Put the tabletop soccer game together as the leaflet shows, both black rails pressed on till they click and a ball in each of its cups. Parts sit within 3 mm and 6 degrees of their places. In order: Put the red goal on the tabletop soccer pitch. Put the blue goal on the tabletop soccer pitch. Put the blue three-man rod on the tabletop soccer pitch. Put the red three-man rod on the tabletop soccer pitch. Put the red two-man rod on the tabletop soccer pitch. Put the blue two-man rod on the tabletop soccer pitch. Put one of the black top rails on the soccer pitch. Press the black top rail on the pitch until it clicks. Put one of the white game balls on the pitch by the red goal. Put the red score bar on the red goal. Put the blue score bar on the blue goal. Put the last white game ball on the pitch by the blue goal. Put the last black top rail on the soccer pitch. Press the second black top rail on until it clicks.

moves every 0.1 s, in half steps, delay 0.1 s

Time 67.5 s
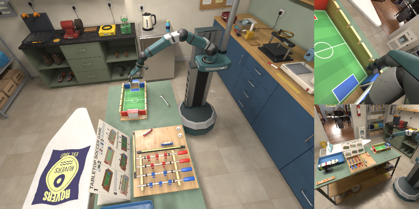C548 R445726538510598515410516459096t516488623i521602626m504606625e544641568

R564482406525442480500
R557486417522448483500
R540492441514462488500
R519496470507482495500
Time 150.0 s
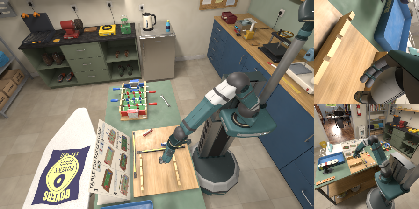C548 R498729353468585541464529411019t515530624i521564625m504564625e583616382

B536500500
B529500500
B520500500
B512500500
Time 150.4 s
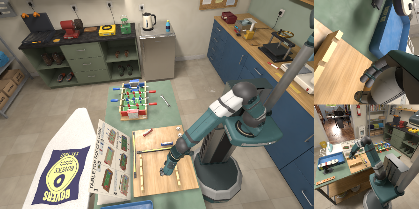C548 R499729339468585541464529411019t515530624i521564625m504564625e584616370

hold
hold
hold
hold
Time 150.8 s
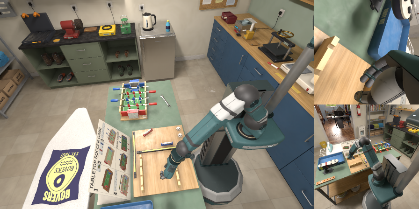C548 R499729337468585541464529411019t515530624i521564625m504564625e584616369

hold
R476504521494514499500
R451506545488530501500
R429510563481544501500
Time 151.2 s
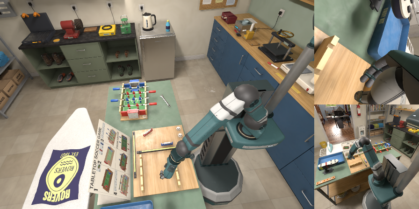C548 R496729340471586541458528413019t515530624i521564625m504564625e581617370

R421512573479550502500
R416514579479550502500
R415514582478550503500
R415512582477550506500
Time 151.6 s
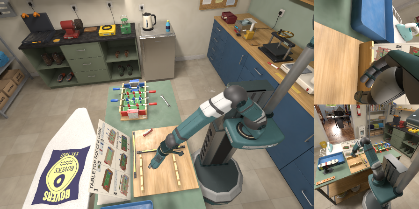C548 R481732354484592536431516429019t515530624i521564625m504564625e572623375

R418512582477548506500
R418512582477546506500
R417514584477546506500
R418514582477544509500
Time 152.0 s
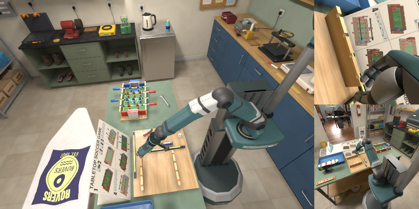C548 R464735370492596525411504455019t515530624i521564625m504564625e563632382

R422516580477542509500
R432530571481536508500
R446546556485528506500
R469552533491516504500
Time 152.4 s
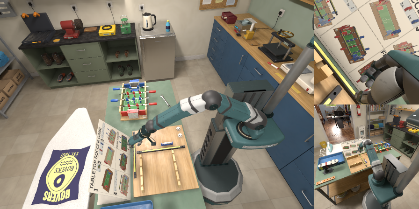C548 R450740384493599513402496482019t515530624i521564625m504564625e555644388

R487548516495508503500
R498530504
hold
hold
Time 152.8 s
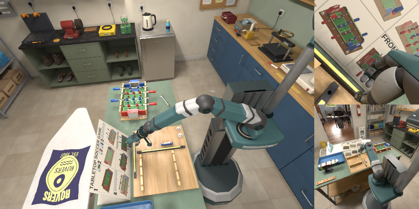C548 R447748387492599510401494488019t515530624i521564625m504564625e552648389

hold
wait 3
R502498499
hold
hold
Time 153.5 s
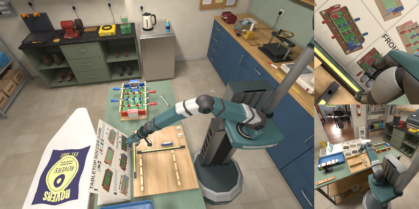C548 R447748387492599510401493487019t515530624i521564625m504564625e553648389

hold
R500516500501498502500
R497528499
R497532499
R497522499
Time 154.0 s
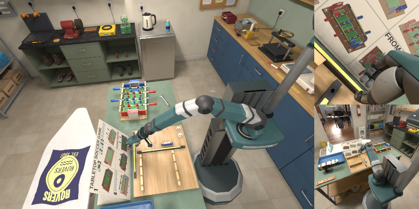C548 R446751387491599510401493487019t515530624i521564625m504564625e551651389

R503514501
hold
hold
R500502500
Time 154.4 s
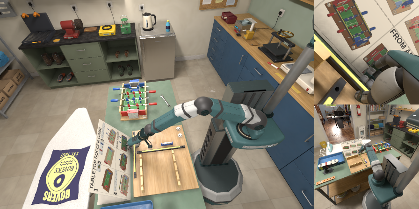C548 R447753387491599511401493487018t515530624i521564625m504564625e551652389

Rt500504500i500496500m500495500
hold
Rt500505500i500496500m500495500
Rt500505500i500496500m500495500
Rt500506500m500499500
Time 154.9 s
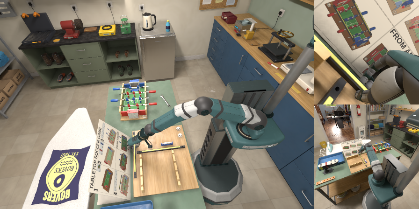C548 R447753387491599510401493487012t515532625i521559625m504559626e551652389

Rt500501499i500496500
Rt501508498i500498499m500497499
Rt501514496i499494498m500494498
R500500500t502519494i499491496m500493497
R500490500
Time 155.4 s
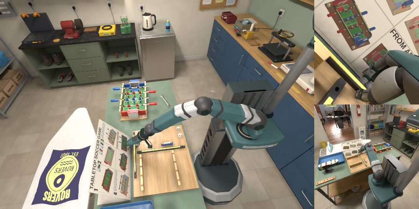C548 R447753387491599511401493487009t515534625i521558625m504558626e551652389

R500474500i500490497m501493497
R500454500
R500442500
R501432502
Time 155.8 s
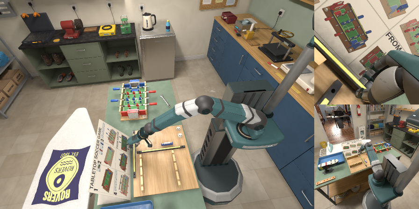C548 R447747387491599511401493487009t515534625i522558625m504558626e553647389

R509428506
R530432519500504500500
R551446533499506498500
R570464546499508498500
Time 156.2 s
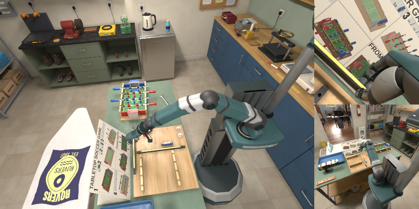C548 R450734389491599511401492488009t515534625i522558626m505558626e560636390

R579478552500510500500
R575486550500508500500
R563490542501508497500
R537496526
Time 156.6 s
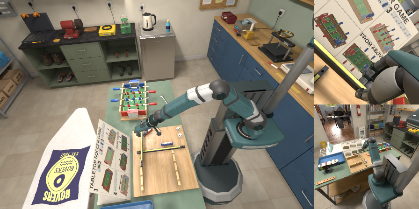C548 R467729400492599511400492495009t515534625i522558626m505558626e569625393

R513500513
hold
hold
hold
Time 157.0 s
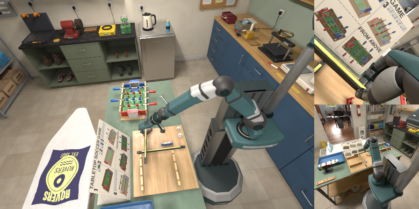C548 R468729401493599511400493495009t515534625i522558626m505558626e570624394

B494500500
B483500499
B469500498
B457500498
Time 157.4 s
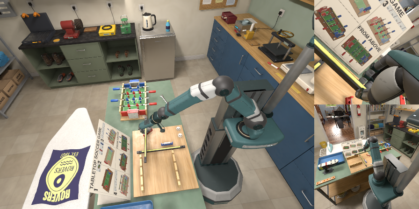C548 R468729406493599512400493496009t515534625i522558626m505558626e570624400

B447500498
B439500497
B434500496
B432500496
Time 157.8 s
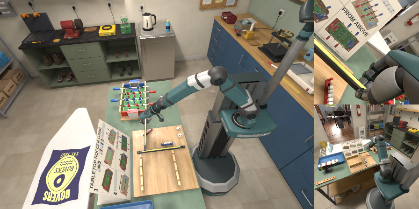C548 R467729429493599512400493496009t515534625i522558626m505558626e568624425

B433500496
B436500496
B442500497
B450500497
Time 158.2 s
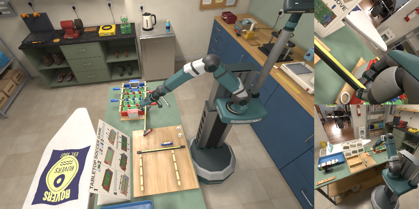C548 R466729458493599511400493497009t515534625i522558626m505558626e567624451

B461500498
B473500499
B486500500
B492500500
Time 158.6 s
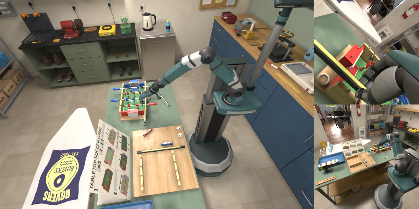C548 R465729473493599511400493498009t515534625i522558626m505558626e567624464

B487500501
B474500503
B461500504
R501498504498500501500 B451500505
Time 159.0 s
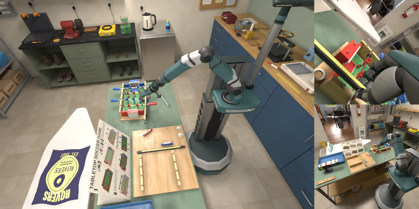C548 R465729480493599512400493497009t515534625i522558626m505558626e566624473

B442500505
B436500506
B432500506
B432500507
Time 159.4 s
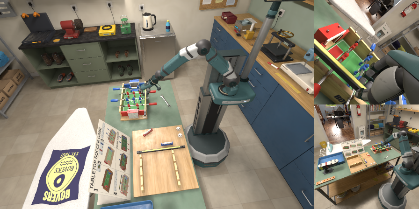C548 R464729502492599511400493496009t515534625i522558626m505558626e565624497

B434500507
B438500506
Ri499490496 B445500506
B454500505
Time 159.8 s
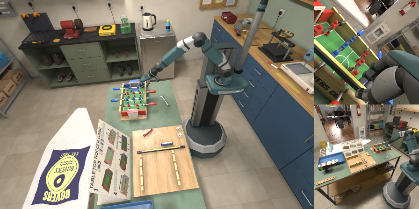C548 R462729526492599511400493495009t515534625i522558626m505558626e564624521

B466500504
B479500502
hold
hold
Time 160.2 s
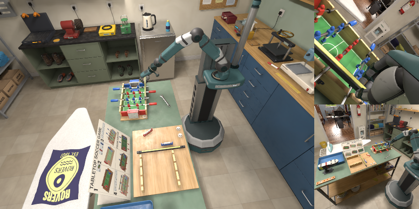C548 R461729536492599511400493493009t515534625i521558625m505558626e563624531

hold
R500500500500500500500
hold
hold
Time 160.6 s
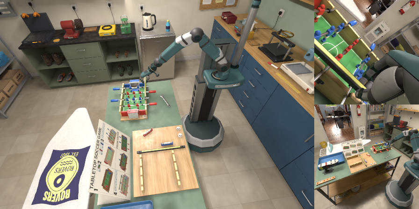C548 R461729536492599511400493493009t515534625i521558625m505558626e563624531

hold
R502496467496500501500
R503494437491498501500
R503496423490498500500
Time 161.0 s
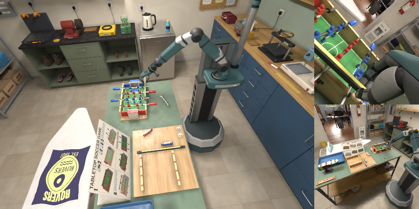C548 R461728532492599509400492494009t515534625i521558625m505558626e563623529

R504502427490498500500
R502518446
R502528464496500501500
R502522482
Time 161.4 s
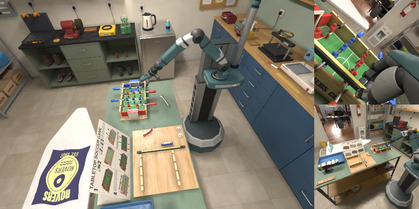C548 R462730520492600504401492493009t515534625i521558625m505558626e562624525

R502508492
R501500497500500500500
hold
hold
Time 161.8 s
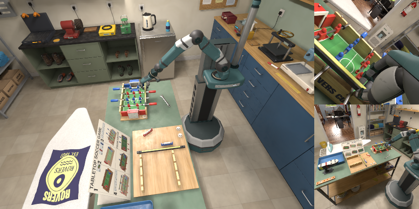C548 R462732518492600503401492493009t515534625i521558625m505558626e562625524

R502500499498500501500
R501500497
R501502497
R500504500
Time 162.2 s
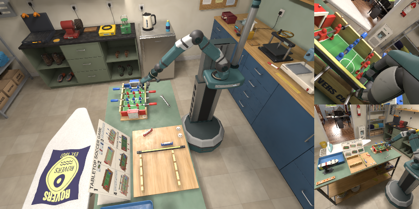C548 R462732518491600502401491493009t515534625i521558625m505558626e562625524

R500506500
R500506500
R500506500
R500508500
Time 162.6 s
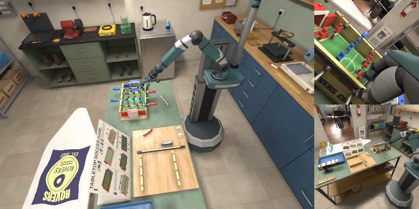C548 R462734518491600502401492493009t515534625i521558625m505558626e561626524

R500510500
R500510500
R500510500
R502510499
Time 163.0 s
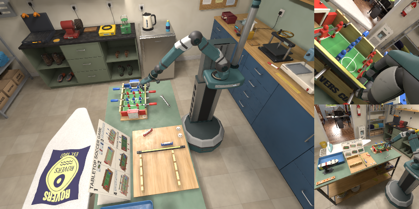C548 R462736518491600502401491493009t515534625i521558625m505558626e560627524

R502508499
R502506499
hold
R500500500500500500500
hold
hold
Rt502517495i499489496m500494498
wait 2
Rt502513496i499491496m500495498
Rt501505499i500497499m500498500
Rt500499500i500501500m500501500
Rt500497500i500503500m500503500
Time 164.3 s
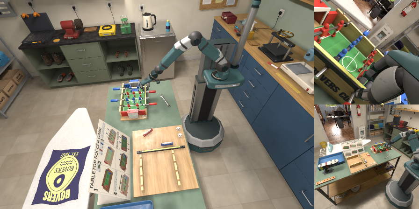C548 R462736518491600503401491493011t515533625i522559625m504559626e560627524

Rt500495500i500505500m500505500
Rt500495499i500506500m500506499
Rt500498499i500503500m500504499
Rm500501500
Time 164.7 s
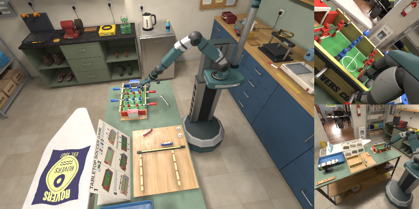C548 R462737518491600502401491493021t515528624i521565625m504565625e560627524

Rt500501500
R500492500
R501484497
R500478493
R497478485500498500500
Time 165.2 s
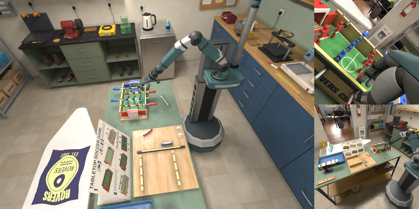C548 R462734517491600502401491493020t515529624i521564625m504564626e561626524

R489484469500494500500
R483492454500492500500
R484502452500492500500
R489506466500494500500
